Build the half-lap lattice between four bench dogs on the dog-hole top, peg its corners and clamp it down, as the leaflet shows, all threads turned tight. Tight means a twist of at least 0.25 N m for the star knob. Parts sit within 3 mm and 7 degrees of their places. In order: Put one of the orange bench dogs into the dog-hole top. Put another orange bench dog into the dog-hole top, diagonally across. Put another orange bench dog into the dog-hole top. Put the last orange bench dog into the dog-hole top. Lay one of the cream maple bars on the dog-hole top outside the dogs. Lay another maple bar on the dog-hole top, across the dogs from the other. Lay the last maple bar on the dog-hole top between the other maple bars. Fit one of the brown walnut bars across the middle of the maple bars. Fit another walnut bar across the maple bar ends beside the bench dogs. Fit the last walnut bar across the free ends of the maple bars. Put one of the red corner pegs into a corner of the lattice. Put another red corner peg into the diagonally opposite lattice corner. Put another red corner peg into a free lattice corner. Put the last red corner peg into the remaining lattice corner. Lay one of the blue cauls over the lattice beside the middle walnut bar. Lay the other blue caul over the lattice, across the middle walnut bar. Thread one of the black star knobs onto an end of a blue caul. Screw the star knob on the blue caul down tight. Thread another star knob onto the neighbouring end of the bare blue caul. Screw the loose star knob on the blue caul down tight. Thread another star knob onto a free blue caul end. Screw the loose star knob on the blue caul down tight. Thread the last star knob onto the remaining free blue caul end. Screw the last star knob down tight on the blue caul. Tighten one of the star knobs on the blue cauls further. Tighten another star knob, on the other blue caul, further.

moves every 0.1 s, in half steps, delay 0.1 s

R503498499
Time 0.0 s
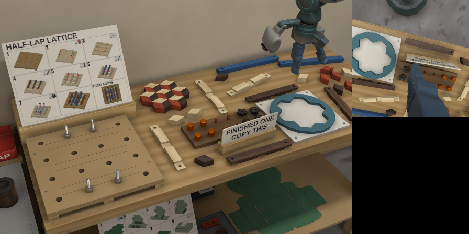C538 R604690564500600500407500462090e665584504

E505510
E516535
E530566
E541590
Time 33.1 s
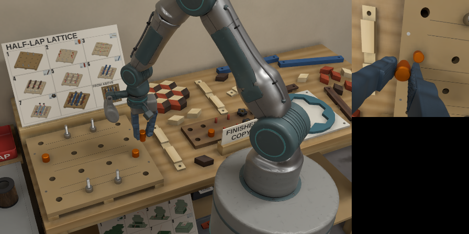C538 R471742537500600500404500473024e518600507

R384500442
R382500441
R382498439499500504500
R384500440
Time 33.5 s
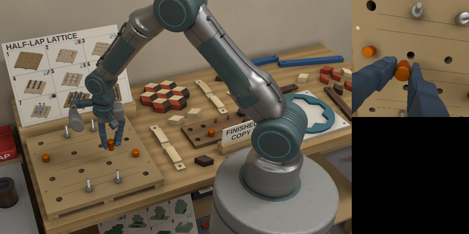C538 R446742524500600500404500473024e505607500

R384502442
R384510442
R387518443499500504500
R405530452
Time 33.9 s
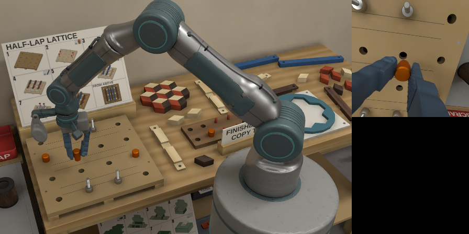C538 R420743511499600500404499473024e493619493

R427540463
R458540480
R482530491
R496514499
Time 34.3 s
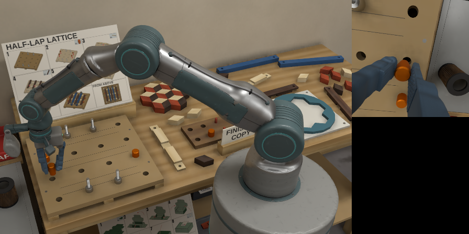C538 R404751503498600500404498473024e483633489

hold
R504498501
hold
hold
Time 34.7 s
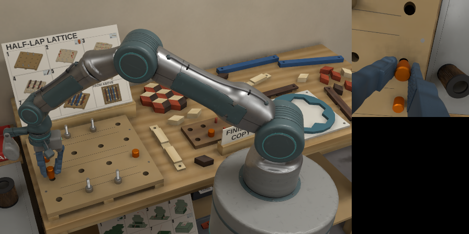C538 R403753503497600499404497473024e482635489

hold
R504496499
hold
R504496499
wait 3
R502498499
R502502499502502501500
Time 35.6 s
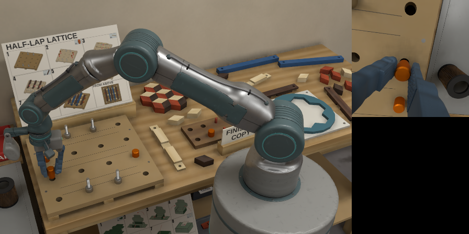C538 R403753503497600499404497473024e482634489

R502506499
R502506499502500501500
R504506501
R504506499
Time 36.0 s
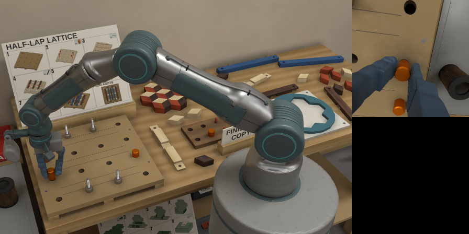C538 R403755503497600501404498473024e482635489

R504506499
R502508499
R502508499
R502506499
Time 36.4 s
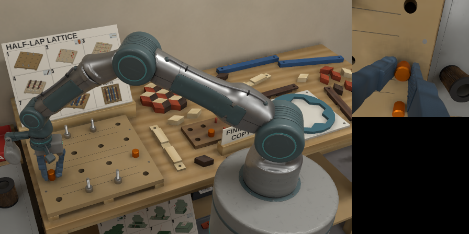C538 R403757503497600501404498473024e481636489

R504506499
R504504499
R502502499
hold
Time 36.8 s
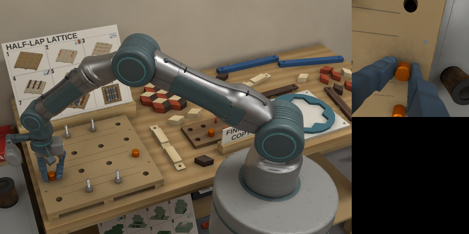C538 R403759503497600501404497473024e481638489

hold
hold
R504496499499500502510
hold
R502496499500500500500
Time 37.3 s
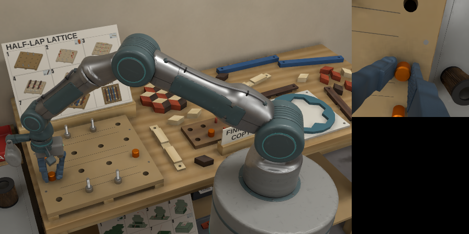C538 R403759503497600500404497473025e481638489

hold
hold
R500496500
R498496499
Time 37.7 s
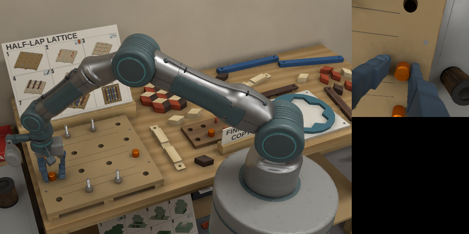C538 R403759503497600500404497473034e481638489

hold
hold
hold
R504486499
R504470499
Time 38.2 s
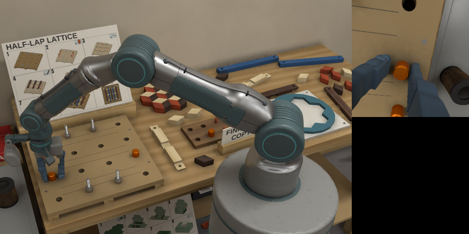C538 R403759503497600500404497473034e481638489

R506452500
R515444504500502500500
R546446521500506500500
R580456541500508500500
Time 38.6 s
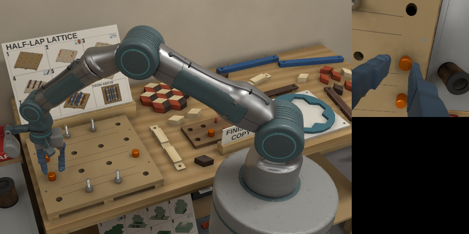C538 R404751503497600501404497474034e484632489

R604470552500510500500
R616484557499512498500
R618494559498514498500
R617496560500514498500
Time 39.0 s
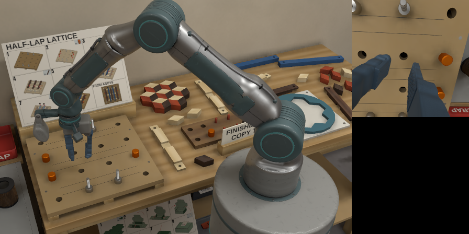C538 R427745515497600500402497482034e495617494

R620498559500514498500
R619498557500512498500
R618498558500512496500
R619496559500512496500
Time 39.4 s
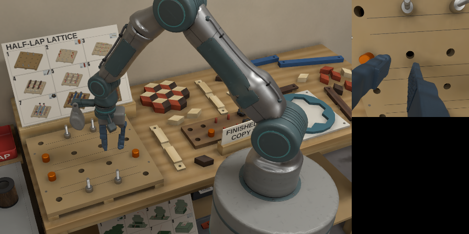C538 R452745528497600500400497492034e507607502

R618498560500514498500
R619498559500514498500
R619498558500512498500
R618496559500512498500
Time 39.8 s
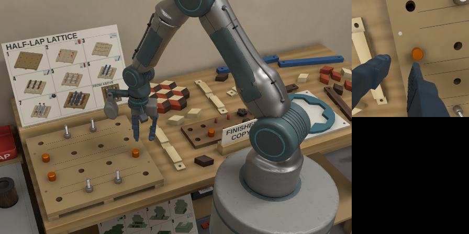C538 R477745541498600500400498502034e519601510

R618498561502514498500
R617498560502514496500
R617498559500512496500
R619500560500512498500
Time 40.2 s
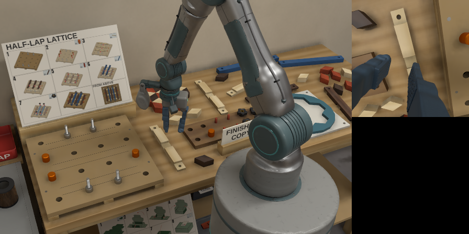C538 R502745554499600500401499512034e531597518

R619506562502514498500
R614512558502514498500
R598524549502512498500
R578534541502508498500
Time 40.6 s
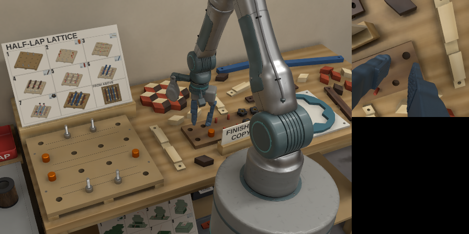C538 R526747566498600500402498522034e545597527

R547534526502504498500
R519528512501502498500
R504516501
hold
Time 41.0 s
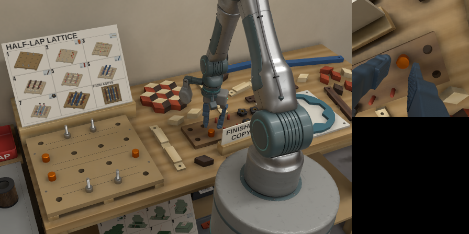C538 R535753571499600500403499524034e549602535

hold
hold
R500498500
hold
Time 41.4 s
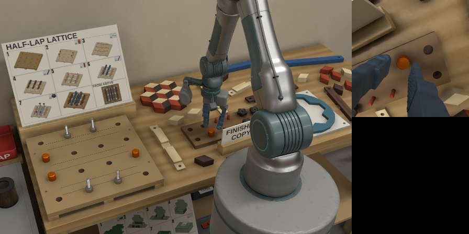C538 R535754571500600500403500525034e549602536

R498498499
R498498499
hold
hold
R500512498
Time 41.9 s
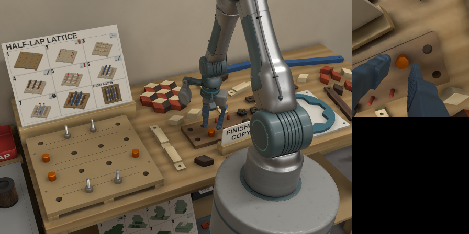C538 R535754571500600500403500524034e549602536

R499528496
R501536496
R501532498500500500500
R505524497
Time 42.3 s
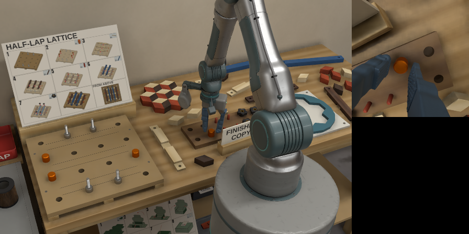C538 R535759571500600500403500524034e547606539

R507516496
R505506497500500500500
hold
hold
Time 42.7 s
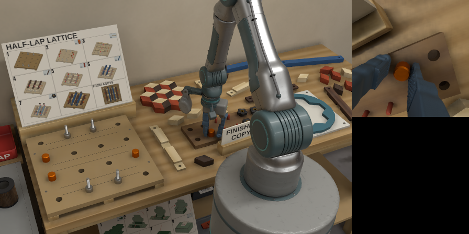C538 R536763571500600500403500524034e547609542

R500498500500500500485
hold
R501498498
hold
hold
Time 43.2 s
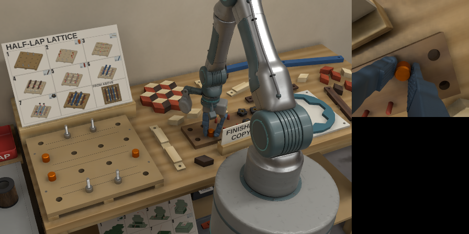C538 R536763571500600500403500524024e547609542

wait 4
R501498496
hold
hold
hold
